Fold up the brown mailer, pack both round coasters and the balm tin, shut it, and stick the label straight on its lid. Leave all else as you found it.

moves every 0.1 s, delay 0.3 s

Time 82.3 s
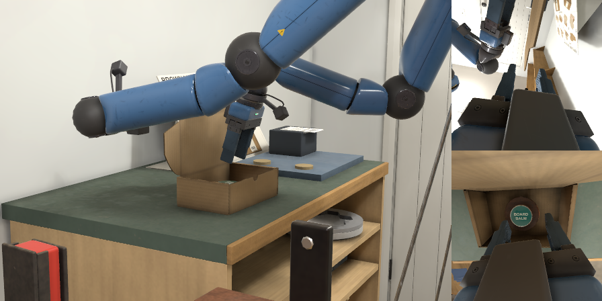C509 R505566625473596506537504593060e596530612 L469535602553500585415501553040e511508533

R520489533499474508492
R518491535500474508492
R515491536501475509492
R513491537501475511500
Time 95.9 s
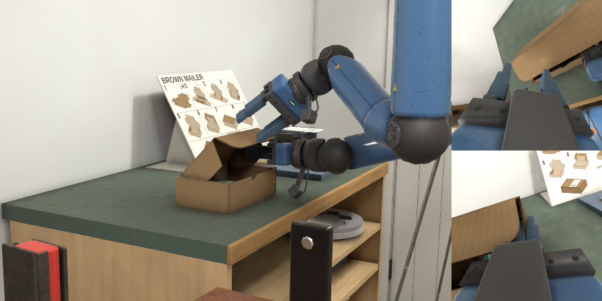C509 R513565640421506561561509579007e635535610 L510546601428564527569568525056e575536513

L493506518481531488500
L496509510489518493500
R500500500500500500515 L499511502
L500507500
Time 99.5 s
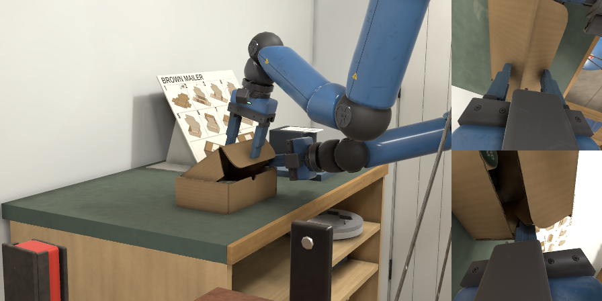C509 R520572642418517554486402511000e644534609 L508561613477596514581527449056e559531541

L497501502508501512500
L497501502505500507500
L497500502502500503500
hold
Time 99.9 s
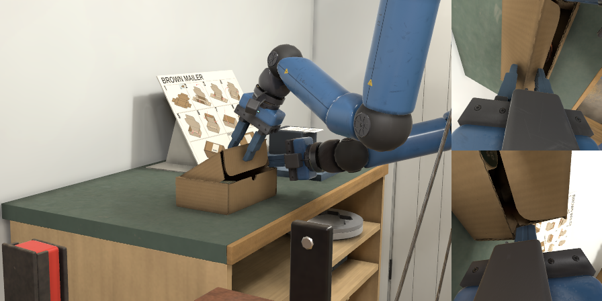C509 R520572642417517554486402511000e644534609 L507562613458587526573549453034e566534532

L498500502
hold
L498501502
L497505501503500504500
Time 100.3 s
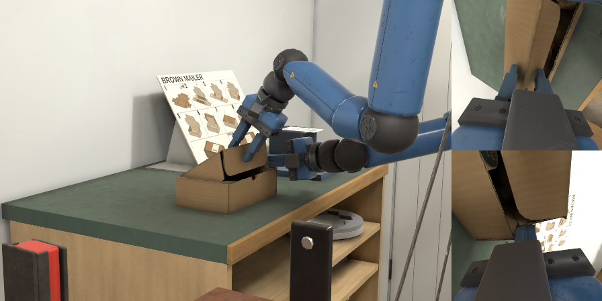C509 R520572642417517554486402511000e644534609 L506562613455584529571554454034e568535528

L497510500505500507500
L499511499504500507500
L501510498503500505511
L506510495499501499500
R505512499 L510510492495501493500
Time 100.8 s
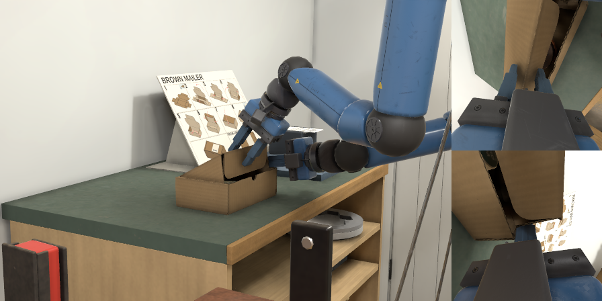C509 R520572642417517554486402511000e644534609 L506565613450580533567560457035e570535525

R501503499 L509513493495500492500
R499492500 L507518495496499493500
R507483504 L504520497497500496500
R517480511500500499536 L502519498
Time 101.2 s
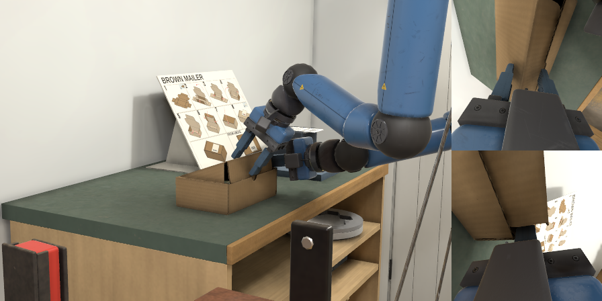C509 R520572642418518554486402511000e644534609 L510569611453582531569557455046e572535522

R516488532501501501500 L502514497
R510497554502502503500 L503510497
R509502563 L501507498
R511503564501500501500 L501507499
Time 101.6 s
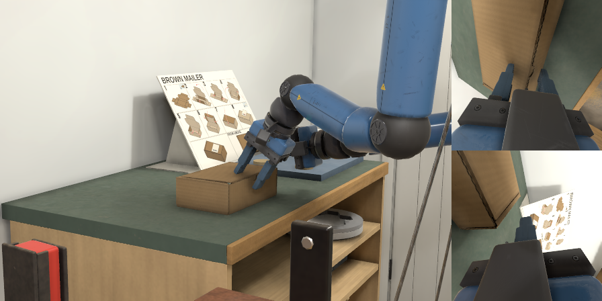C509 R525566646418520553483402511000e649533608 L511577610457585529572552453046e572536522

R514500562501500502500
R517495560501499504500
R520489558501498504500 L500502500
R524486557501498503500 L498496502499500498495
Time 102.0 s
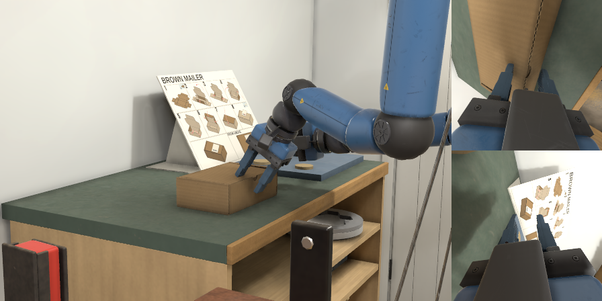C509 R529566674418516554487401509036e644534601 L512578609456585529571553454047e572536521

R529489555500497501500 L493484502500501494500
R533490554498497499500 L488471502503502489500
R536491551497497496500 L482471502506504483500
R538492549496497494500 L476476502508506477500
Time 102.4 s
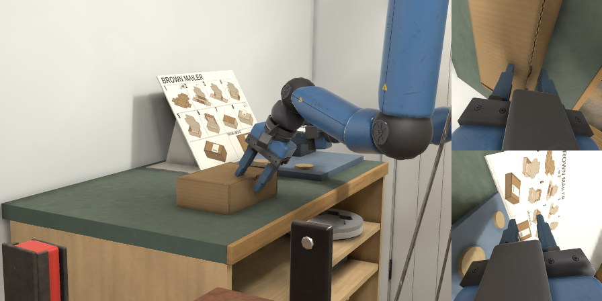C509 R539561699415511551492401507036e633535603 L511577609457586529572551453046e572536521

R540493548495498491500 L473478501509507475500
R541493547494499488500 L472478501509508475500
R542493547493502484500 L472477501510508474500
R540492546493504483500 L474476500509507475500
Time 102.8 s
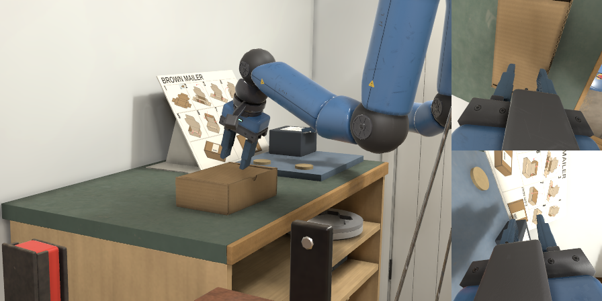C509 R556557722413519546485402512036e626535616 L502565610486591540581534452042e564534529

R526494530496503488500 L484484499506504484500
R509497510 L495494500
L501499500
hold
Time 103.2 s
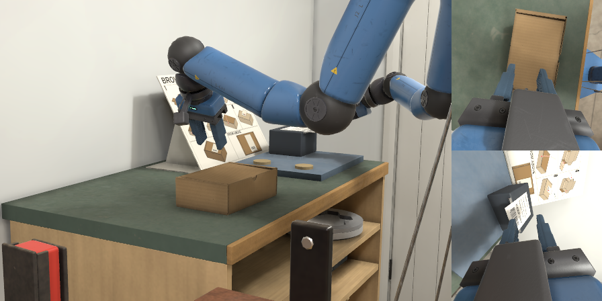C509 R574554742421542545464409522036e626532634 L490555610523582552584510446042e543528537

hold
hold
hold
R498501500
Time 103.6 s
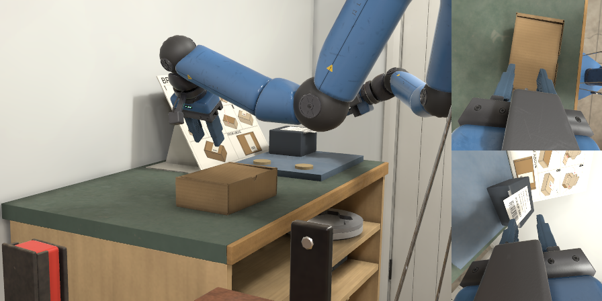C509 R575553743422544546462410522036e626532637 L490554610525581552584509446042e540526538

hold
hold
hold
R500516501505500509494
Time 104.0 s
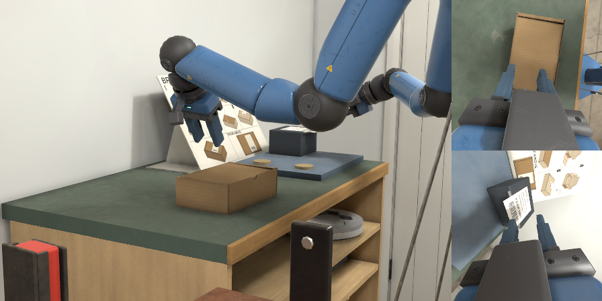C509 R574554743422544546462410522036e626532637 L490554611525581552584509446042e541526538

R500531502510500518500
R496532504510500518500 L500500500
R491524508508501514500
R486513510505501508500
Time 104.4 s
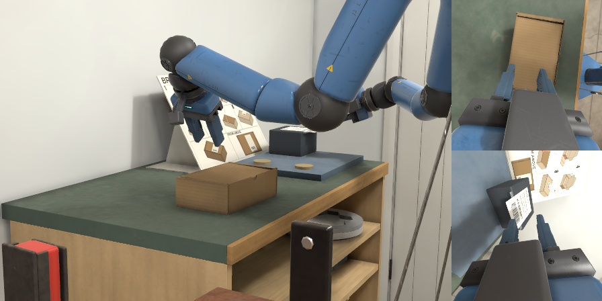C509 R574559743419534547471406517036e626532636 L490554610525581552584509446042e541526538

R484504510502500502470
R489500506500500500500
hold
hold
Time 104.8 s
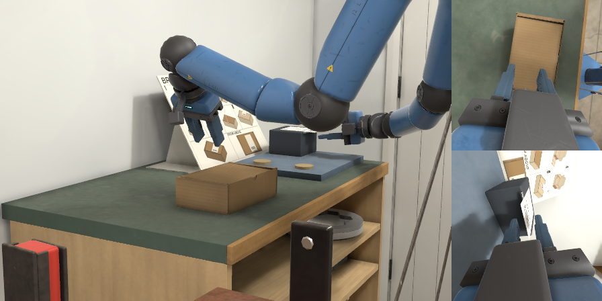C509 R569567747414514550488401507024e626530642 L490554611525582552584509446042e541526538

hold
hold
R501498499500500501500
R501492498501500502500
